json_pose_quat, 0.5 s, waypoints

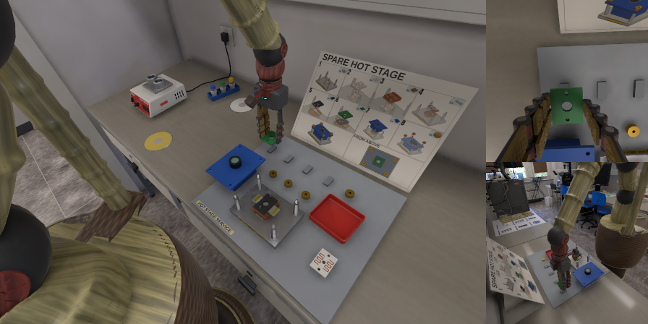R 220 597 90, 0 -1 -100, 87 -50 1, 47. Base. Camera 335 0 615, -25 64 -73, 96 25 -10
{"arm": {"position": [0.220, 0.597, 0.090], "rotation": [0.005, 0.865, 0.502, -0.004], "gripper": 0.047}, "base": [0.000, 0.000, 0.000]}

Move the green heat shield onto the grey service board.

{"arm": {"position": [0.219, 0.603, 0.037], "rotation": [0.001, 0.865, 0.502, 0.001], "gripper": 0.043}}
